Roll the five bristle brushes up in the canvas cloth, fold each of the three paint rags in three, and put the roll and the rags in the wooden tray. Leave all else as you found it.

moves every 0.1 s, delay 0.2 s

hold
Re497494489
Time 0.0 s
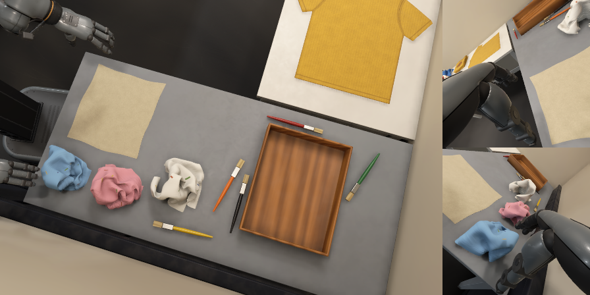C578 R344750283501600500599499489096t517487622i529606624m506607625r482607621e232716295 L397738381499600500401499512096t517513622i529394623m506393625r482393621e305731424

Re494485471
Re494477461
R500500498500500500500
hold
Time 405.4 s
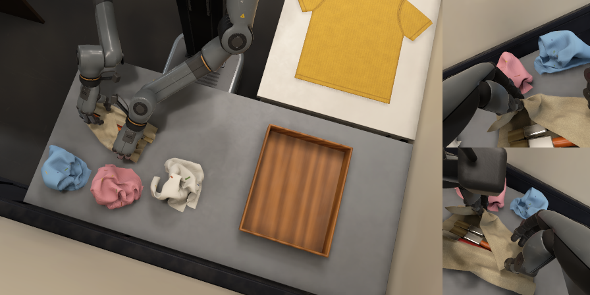C578 R399772335514598487448496415034t517521624i526572625m506572624r485572621e399721452 L414779307466594492527518595000t516460625i524446626m506448627r487453621e511711376

R505500514 L504500515 B515500500
R505500514 L504500514 B514500500
R504500513 L504500512 B513500500
R503501511 L503500511 B512500500
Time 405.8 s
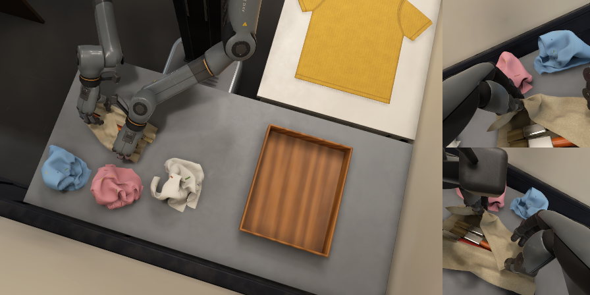C578 R399772335514598487448496415034t517521624i526572625m506572624r485572621e398721452 L414779307466594492527518595000t516460625i524446626m506448627r487453621e514713373

R503500509 L503500510 B510500500
R503500508 L503500508 B509500499
R503499507 L502500507 B507500499
R502499506 L501500505 B505500500
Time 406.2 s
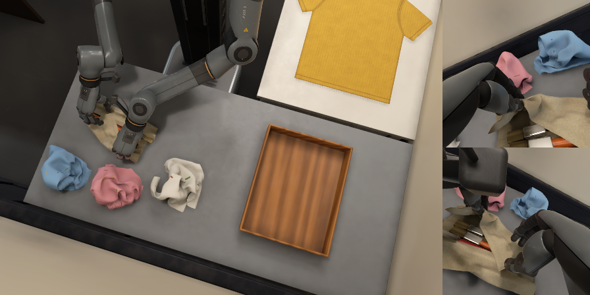C578 R399772334514598488448496415034t517521624i526572625m506572624r485572621e398720452 L414779306466594492527518595000t516460625i524446626m506448627r487453621e515714370

L501500503 B503500500
hold
hold
L500500501
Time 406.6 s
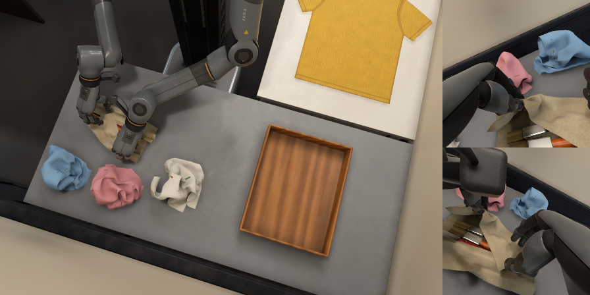C578 R399772334514598488448496415034t517521624i526572625m506572624r485572621e398720452 L413779306466594492528518595000t516460625i524446626m506448627r487453621e516715369

hold
hold
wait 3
R501501500t500497500i500504500m500504500r500504500
R501502501501500500500t500492500i501508500m500508500r499508500
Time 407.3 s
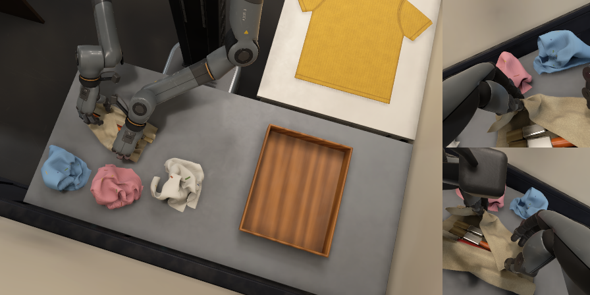C578 R399772334514598488448496415034t517521624i526572625m506572624r485572621e398720451 L413779307466594493528518595000t516460625i524446626m506448627r487453621e516715369

R502504501t500493500
R503505501501499499500
R504505501502499499500
R503505501502499499500
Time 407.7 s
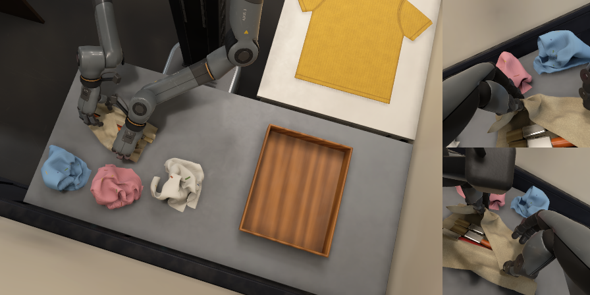C578 R399773335514598489448498415048t517515624i526579625m506579625r485579621e398720451 L413779307466594493527518595000t516460625i524446626m506448627r487453621e516715369

R503505502502499499500
R503506502
R503506501502500499500
R503506501
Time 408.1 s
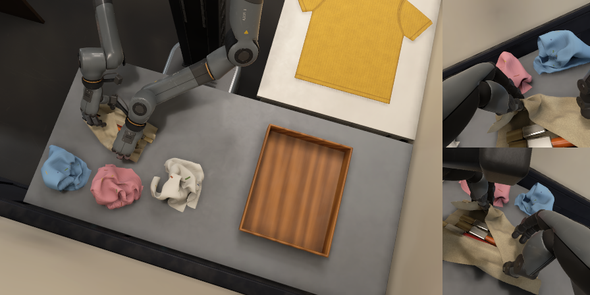C578 R401776336516598492449501414049t517514624i527580625m506580625r484580621e398720451 L413779307466594493527518595000t516460625i524446626m506448627r487453621e516715369

R502505501501499500500
R501506501
R500506500
R500505500
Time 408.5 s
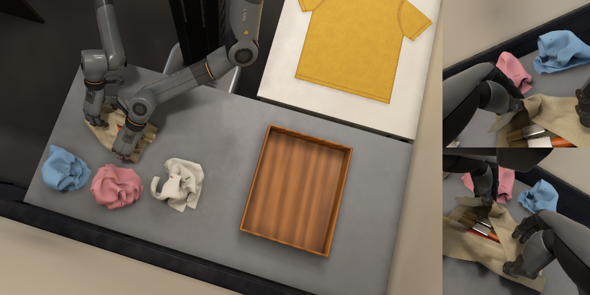C578 R402778336516598494450503414049t517514624i527580625m506580625r484580621e398720450 L413779306466594493527518595000t516460625i524446626m506448627r487453621e516715369

R500504500
R500503500
hold
hold
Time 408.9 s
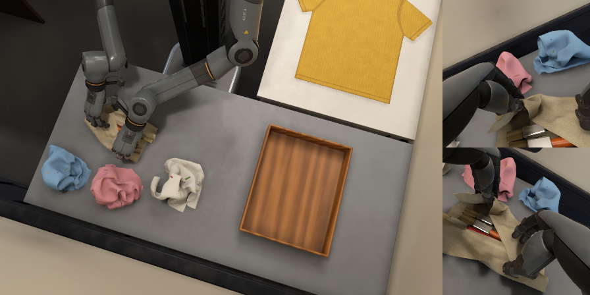C578 R402780336516598494450503414049t517514624i527580625m506580625r484580621e398720449 L413779307466594493527518595000t516460625i524446626m506448627r487453621e516715369

R500501500
R500502500501500499500
R500502500
hold
hold
